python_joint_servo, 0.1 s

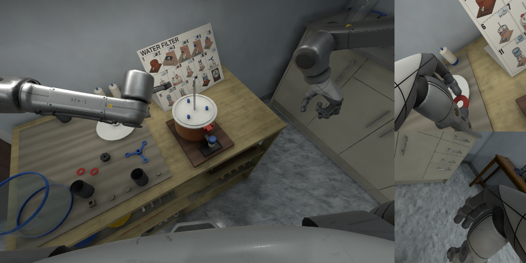R joints 89 79 -107 99 -94 96 -24, 490 -465 205, 0 0 -100, -51 -86 0, 42, tips 14 22 134, 26 79 135, 7 80 135, -11 44 71. L joints 73 50 -91 126 42 -96 128, 587 156 166, 0 0 -100, -85 -53 0, 12, tips 16 -31 123, 18 -70 123, 7 -48 70, -11 -45 62. Torso joints 784. Base. Head -6 56. Camera 127 -8 671, 56 -6 -83, -10 -100 0
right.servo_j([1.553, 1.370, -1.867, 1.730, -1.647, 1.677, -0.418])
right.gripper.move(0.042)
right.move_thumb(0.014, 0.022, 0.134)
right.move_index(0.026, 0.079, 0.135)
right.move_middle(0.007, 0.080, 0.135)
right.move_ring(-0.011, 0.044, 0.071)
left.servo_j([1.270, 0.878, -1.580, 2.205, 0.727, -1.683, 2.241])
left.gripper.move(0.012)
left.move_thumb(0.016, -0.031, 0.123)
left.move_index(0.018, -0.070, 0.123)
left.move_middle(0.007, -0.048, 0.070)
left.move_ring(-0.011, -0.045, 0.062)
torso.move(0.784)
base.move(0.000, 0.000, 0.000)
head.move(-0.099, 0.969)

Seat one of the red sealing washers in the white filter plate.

right.servo_j([1.552, 1.371, -1.867, 1.730, -1.647, 1.676, -0.418])
right.move_thumb(0.014, 0.021, 0.134)
right.move_middle(0.006, 0.080, 0.135)
left.servo_j([1.305, 0.758, -1.566, 2.196, 0.758, -1.734, 2.263])
left.gripper.move(0.000)
left.move_thumb(0.016, -0.036, 0.121)
left.move_index(0.018, -0.065, 0.121)
left.move_ring(-0.011, -0.045, 0.063)
head.move(-0.100, 0.967)
